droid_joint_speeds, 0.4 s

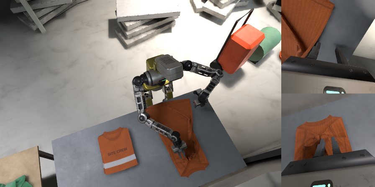R joints 64 13 -59 61 33 -62 -139, 692 -85 882, 67 9 -74, 6 -100 -6, 22. L joints 53 60 -54 126 -103 103 60, 348 238 889, 0 0 -100, -1 100 0, 49. Torso joints 374. Base. Camera 799 -421 2430, -44 13 -89, 35 94 -4

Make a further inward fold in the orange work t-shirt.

[-0.02, 0.43, 0.10, 0.74, 0.23, -0.60, 0.06, 0.80, 0.00, 0.00, 0.00, 0.00, 0.00, 0.00, 0.00, 0.55, 0.000, 0.000, 0.000, 0.000]
